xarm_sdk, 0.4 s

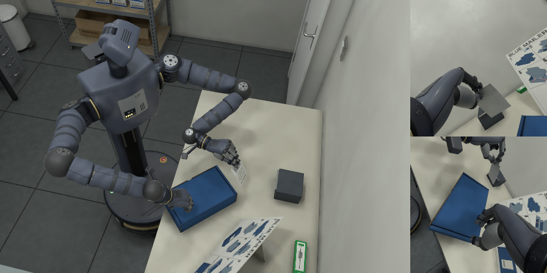R 546 -83 151, -3 -10 -99, 27 96 -11, 29, tips 15 25 124, 21 69 126, 4 69 126, -12 70 122, -27 71 109. L 561 194 203, 75 30 -58, -53 -26 -81, 0, tips 16 -44 121, 23 -53 125, 7 -52 124, -10 -43 56, -22 -42 51. Base. Camera 1076 -374 1437, -46 37 -81, 61 79 1
right.set_servo_cartesian([545.8, -82.8, 151.0, -173.8, -0.1, 163.9])
right.set_gripper_position(260)
right.move_thumb(15.1, 24.6, 124.3)
right.move_index(21.3, 69.0, 125.6)
right.move_middle(4.2, 68.9, 125.6)
right.move_ring(-12.4, 69.5, 121.6)
right.move_little(-27.1, 71.4, 109.2)
left.set_servo_cartesian([561.5, 194.0, 202.9, -125.7, -2.1, -66.8])
left.set_gripper_position(0)
left.move_thumb(15.6, -43.6, 121.4)
left.move_index(22.9, -52.6, 124.6)
left.move_middle(6.7, -51.8, 124.4)
left.move_ring(-10.0, -43.2, 55.8)
left.move_little(-21.8, -41.6, 51.3)
base.move(0.0, 0.0, 0.0)

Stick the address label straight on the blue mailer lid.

right.set_servo_cartesian([546.1, -82.5, 150.8, -173.8, -0.1, 163.9])
right.set_gripper_position(258)
right.move_thumb(15.3, 24.4, 124.3)
right.move_middle(4.3, 69.0, 125.5)
right.move_ring(-12.3, 69.6, 121.6)
right.move_little(-27.1, 71.6, 109.2)
left.set_servo_cartesian([524.9, 102.6, 203.7, -118.2, -2.0, -83.3])
left.move_thumb(18.8, -69.0, 108.1)
left.move_index(18.7, -32.5, 113.8)
left.move_middle(4.5, -34.2, 112.5)
left.move_ring(-10.2, -43.5, 55.6)
left.move_little(-21.1, -40.7, 52.1)
